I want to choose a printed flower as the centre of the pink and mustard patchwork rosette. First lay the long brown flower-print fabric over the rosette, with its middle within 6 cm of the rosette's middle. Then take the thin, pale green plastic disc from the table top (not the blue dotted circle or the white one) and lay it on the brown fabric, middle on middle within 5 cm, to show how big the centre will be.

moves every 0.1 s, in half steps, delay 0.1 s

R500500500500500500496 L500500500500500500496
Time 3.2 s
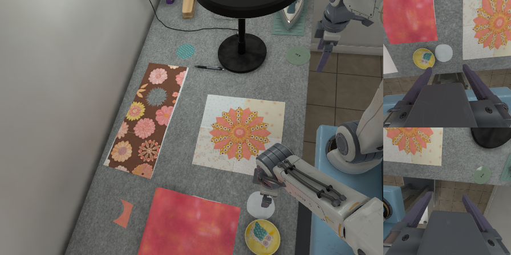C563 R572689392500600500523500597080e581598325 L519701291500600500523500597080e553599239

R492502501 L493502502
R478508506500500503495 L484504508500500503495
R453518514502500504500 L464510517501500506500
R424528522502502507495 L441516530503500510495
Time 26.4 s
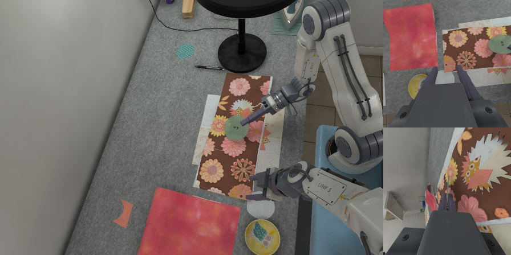C563 R507736360415541466538591516002e560637384 L508713295454588513526500597049e554600244

hold
hold
hold
R500500500498500499511
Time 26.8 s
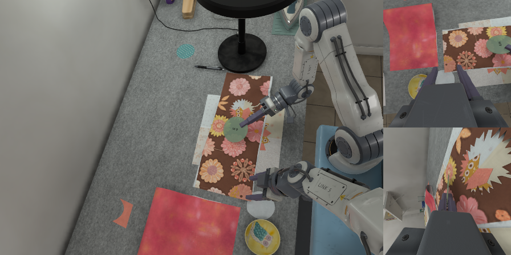C563 R506738360415541466538591516002e559638384 L508713295454588513526500597049e554600244

hold
hold
hold
R500500500501500498509
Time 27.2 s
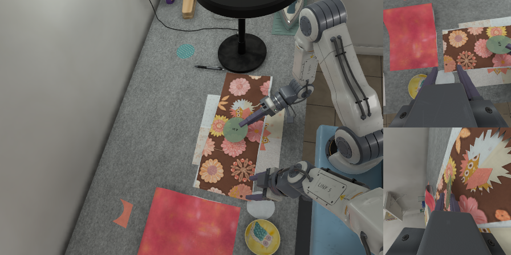C563 R506738360416541466538591515013e559638384 L508713295454588513526500597049e554600244

R503502500503500492500
R508506503505500487505
R517508508508500476500
R529508512511500470504
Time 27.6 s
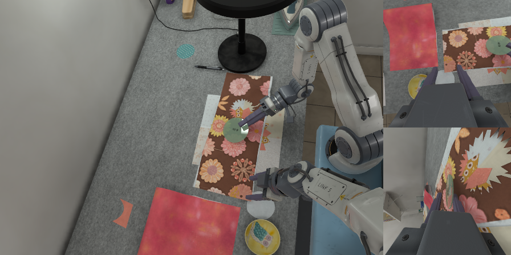C563 R506738360417544466541590516027e559637383 L508713295454588513526500597049e554600244

R542506518513500467500
R552500521512500469504
R558480523511500473500
R560454521510500477503
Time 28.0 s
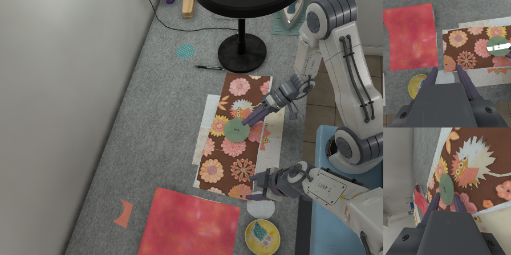C563 R512739362425559470555581522035e561628377 L508713295454588513526500597049e554600244

R557424521506500482500
R552404521505500487500
R545386517504500488500
R536380513
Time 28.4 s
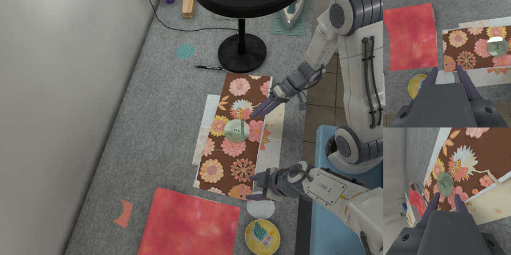C563 R521729366432568473563573525038e569615365 L508713295454588513526500597049e554600244

R528392509502498494500
R521414506501498496503
R513446503
R506472502500500497500
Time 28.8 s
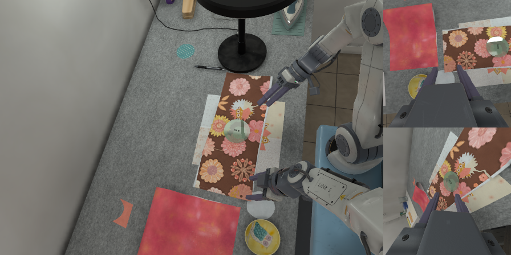C563 R526712368435571474566570527041e576604347 L508713295454588513526500597049e554600244

hold
hold
hold
hold
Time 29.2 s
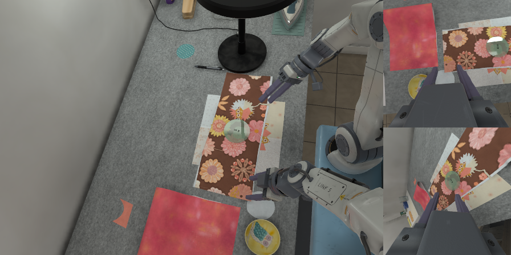C563 R527708368436572474567569527041e577602343 L508713295454588513526500597049e554600244

hold
hold
hold
hold
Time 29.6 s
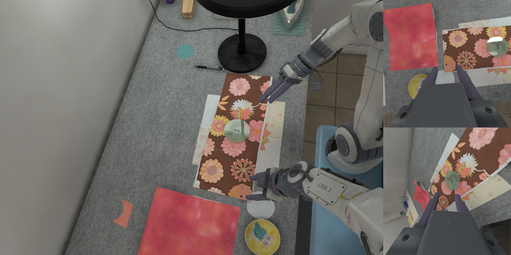C563 R527708368436572474567569527041e577602343 L508713295454588513526500597049e554600244

hold
hold
hold
hold
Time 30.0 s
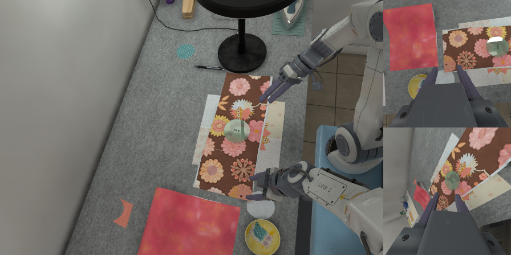C563 R527708368436572474567569527041e577602343 L508713295454588513526500597049e554600244

done
